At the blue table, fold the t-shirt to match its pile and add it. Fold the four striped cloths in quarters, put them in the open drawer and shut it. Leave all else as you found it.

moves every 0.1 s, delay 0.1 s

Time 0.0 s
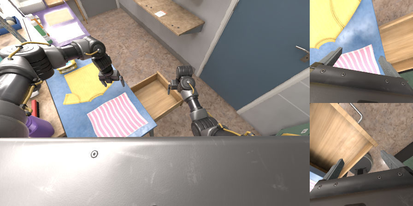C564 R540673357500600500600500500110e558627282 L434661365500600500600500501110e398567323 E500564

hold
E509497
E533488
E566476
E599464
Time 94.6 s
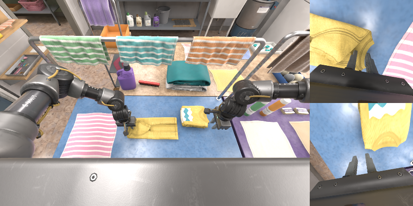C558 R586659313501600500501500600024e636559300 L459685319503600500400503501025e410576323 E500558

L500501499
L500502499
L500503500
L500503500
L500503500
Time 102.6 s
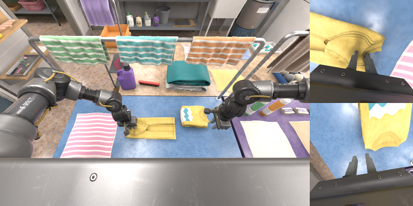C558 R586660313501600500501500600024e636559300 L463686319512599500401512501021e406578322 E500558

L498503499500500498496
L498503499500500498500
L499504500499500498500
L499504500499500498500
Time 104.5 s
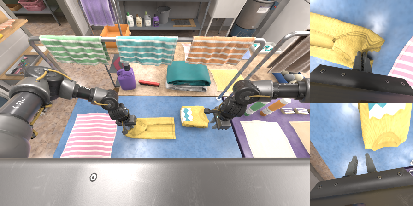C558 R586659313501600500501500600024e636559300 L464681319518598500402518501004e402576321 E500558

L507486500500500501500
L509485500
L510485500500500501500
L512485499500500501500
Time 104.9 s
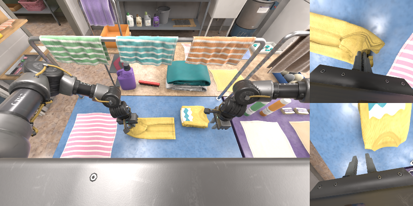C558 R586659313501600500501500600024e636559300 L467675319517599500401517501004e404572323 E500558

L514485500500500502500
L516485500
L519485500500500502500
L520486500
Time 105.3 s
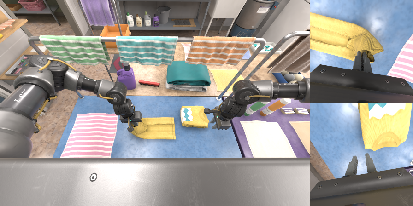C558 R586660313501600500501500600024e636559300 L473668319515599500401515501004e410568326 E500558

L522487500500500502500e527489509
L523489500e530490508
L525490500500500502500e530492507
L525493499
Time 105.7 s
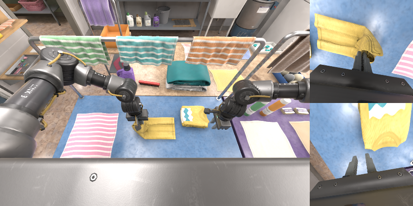C558 R586659313501600500501500600024e636559300 L482663319512599500401512501004e420564329 E500558

L527494500500500502500
L526496500
L527497500500500502500
L525500500
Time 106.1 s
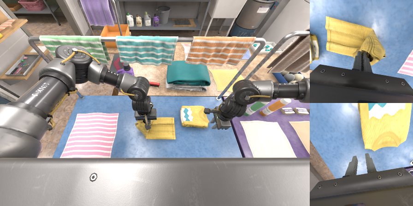C558 R586659313501600500501500600024e636559300 L493661319509600500400509501004e433563331 E500558

L525502499501500502500
L523504499
L522506500500500501500
L521508500500500501500
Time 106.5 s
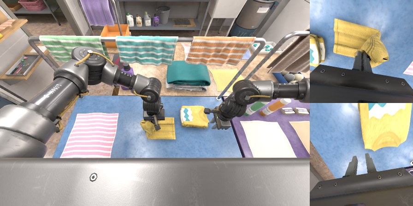C558 R586659313501600500501500600024e636559300 L503662319507600500400507501004e445564330 E500558

L520509500500500502500
L517510500
L515511500500500501500
L513512499500500501500
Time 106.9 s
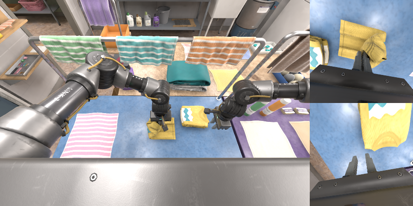C558 R586659313501600500501500600024e636559300 L511666319505600500400505501004e454567328 E500558

L511512499
L509512500501500501500
L508512500501500502500
L506512500
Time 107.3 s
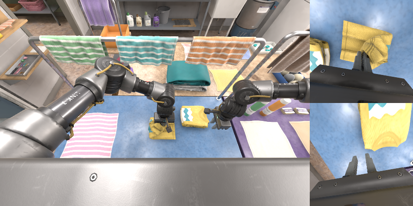C558 R586659313501600500501500600024e636559300 L515671319503600500400503501004e460571326 E500558

L504512500500500501500
L503511500
L502510500500500501500
L501509500e504510495
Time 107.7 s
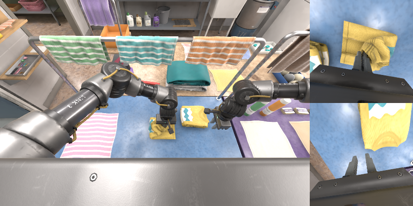C558 R586659313501600500501500600024e636559300 L517676319501600500400501501004e464574323 E500558

L501509500500500501500e502512495
L500506500
hold
hold
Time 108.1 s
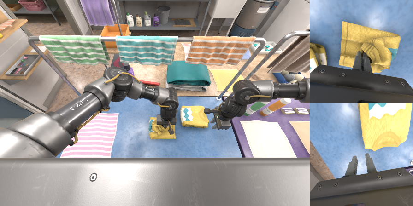C558 R586659313501600500501500600024e636559300 L518679319500600500400500501004e465578322 E500558

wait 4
L500500500500500500519
L501501500
L501502499
L502502499
hold
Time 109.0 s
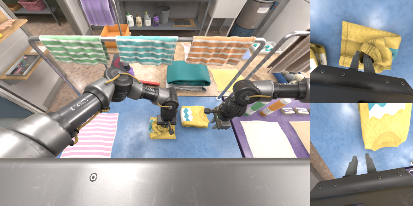C558 R586659313501600500501500600024e636559300 L518679319500600500400500501021e466578321 E500558

L502501500
L503502500500500499500
L505502500500500497500
L506501500500500496500
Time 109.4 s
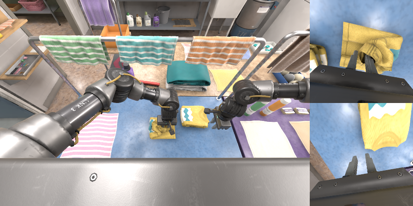C558 R586659313501600500501500600024e636559300 L519680319501600500400501501023e467579321 E500558

L507501500500500497500
L508502499500500497500
L509502499500500496500
L510501500500500496500
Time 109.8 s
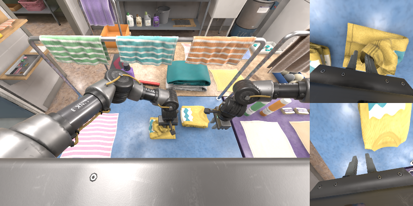C558 R586659313501600500501500600024e637559300 L522681318505600500400505501023e466580321 E500558

L511500500500500496500
L512501500500500497500
L512501500500500497500
L513500499500500496500
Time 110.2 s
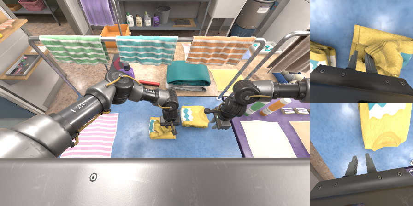C558 R586659313501600500501500600024e636559300 L526681318510599500401510501023e466581320 E500558

L513500500500500496500
L513500500500500496500
L513500500500500497500
L511500500500500498500
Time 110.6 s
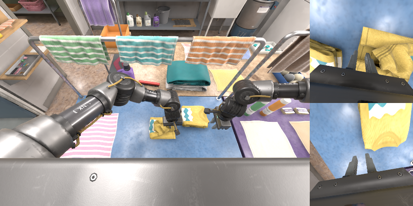C558 R586659313501600500501500600024e636559300 L532681318516599500401516501023e468582319 E500558

L511498500
L510494499
L508489499
L504488500
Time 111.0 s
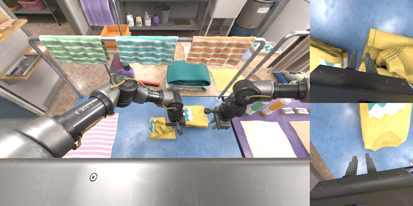C558 R586659313501600500501500600024e636559300 L536680318517598500402517501023e471582318 E500558

L501488500
L499489500
L499490500
L498491500
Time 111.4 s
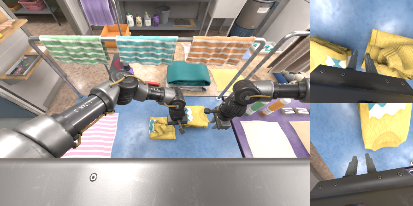C558 R586659313501600500501500600024e636559300 L537675318517598500402517501023e471579319 E500558

L498490500
L497491500
L496492500
L495493500
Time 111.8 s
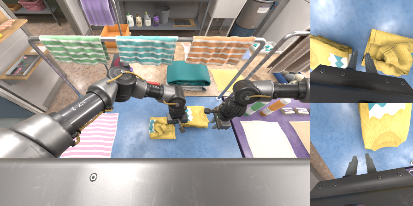C558 R586659313501600500501500600024e636559300 L537672318517598500402517501023e469576321 E500558

L496493500
L497496500
hold
hold
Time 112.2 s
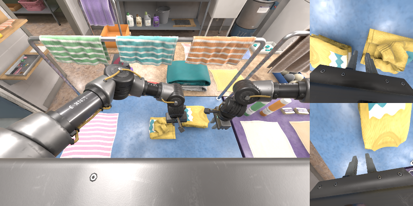C558 R586659313501600500501500600024e636559300 L535669318517598500402517501023e468575322 E500558

hold
L497498500499493501489
L493496500499486501500
L490494500499482502500
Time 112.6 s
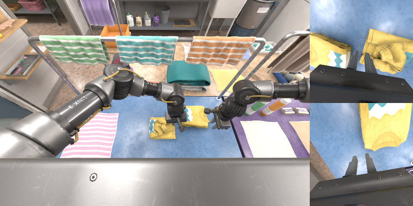C558 R586659313501600500501500600024e636559300 L534669318517599500402517494013e467575322 E500558

L488493501498481502500
L487493501498482502500
L485493501498482501500
L484493501499482501500
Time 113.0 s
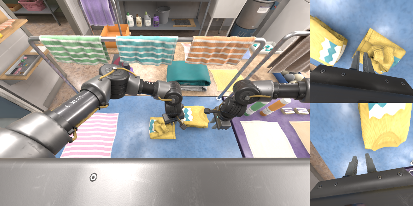C558 R586659313501600500501500600024e636559300 L529666319514599502406514469012e464576323 E500558

L482493501499482502500
L480494501498482502500e487497504
L479496501498482502500e486497504
L477498502498481502500e485495505
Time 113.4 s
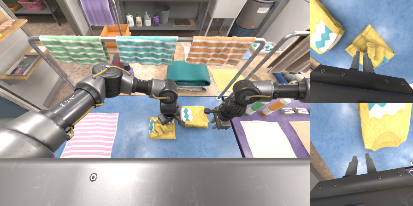C558 R586660313501600500501500600024e636559300 L522664319511599503417511445012e458576325 E500558

L476499502498481502500e485493506
L474500502499482502500e482493506
L472501502499482502500e481494505
L471501502498482502500e481492505
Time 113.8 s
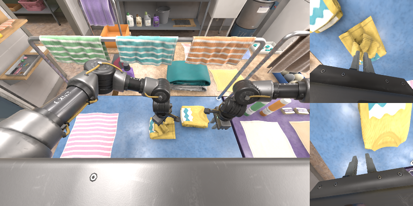C558 R586660313501600500501500600024e636559300 L512663320508600504434508425012e451574327 E500558

L472500503498482502500e480494504
L474501502498482502500e481500502
L477502502498482501500e481502501
L480502501498482501500e487497502
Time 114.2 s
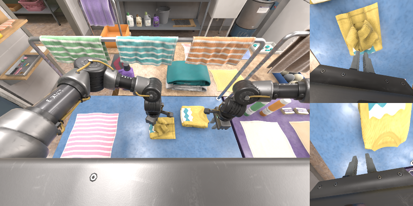C558 R586660313501600500501500600024e636559300 L501664321504600503456505410012e443572328 E500558

L484502501499482502500e494494502
L488505501499482502500e497497501
L492508500498482502500
L493512500498482502500
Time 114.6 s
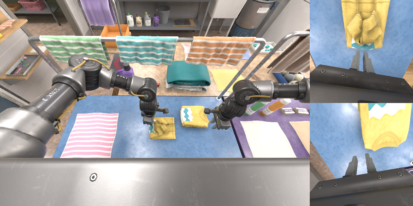C558 R586659313501600500501500600024e636559300 L494665322502600502480502402012e439571329 E500558

L494515500498484501500
L495517500499490501500
L497516500
L498514499
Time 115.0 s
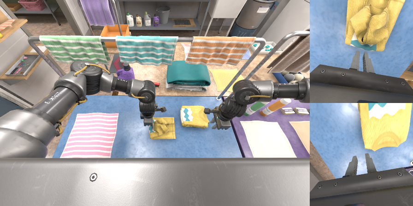C558 R586659313501600500501500600024e637559300 L492671322500600500499500400012e438575327 E500558

L499512500
L499507500
L500503500
hold
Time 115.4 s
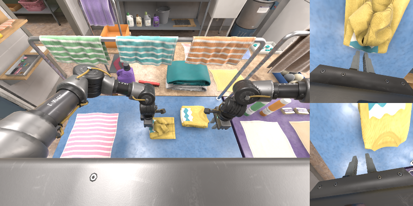C558 R586659313501600500501500600024e636559300 L492675322499600500499500400012e438579326 E500558

hold
hold
L503501499500500500503
L506503500500500500504
L508504500
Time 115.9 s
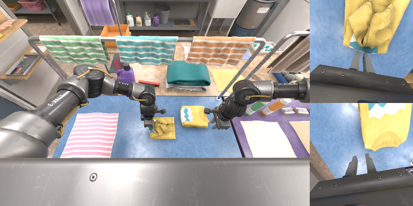C558 R586659313501600500501500600024e636559300 L493676322499600500499500400015e439579326 E500558

L508504499
L509504499
L509503499500500499503
L510502499
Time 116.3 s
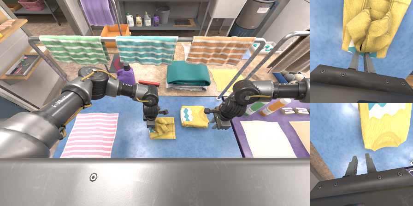C558 R586659313501600500501500600024e636559300 L496678321500600500499500400019e442580325 E500558

L511502499
L512502499
L511502499501500500504
L512501498
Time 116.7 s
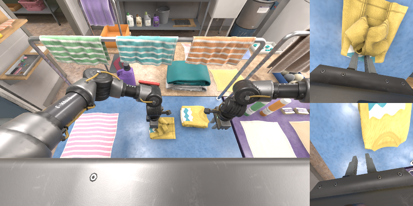C558 R586659313501600500501500600024e636559300 L501678321500600500499500400023e446581325 E500558

L512501498
L512501498
L512501499500500500503
L512501499
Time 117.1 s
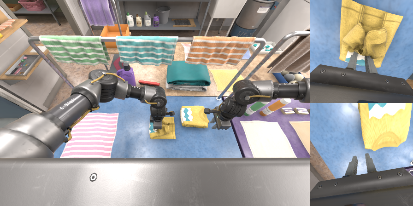C558 R586659313501600500501500600024e636559300 L506679320500600500499500400026e451582324 E500558

L513501498
L512501499
L511501499500500500503
L511501499e513499497
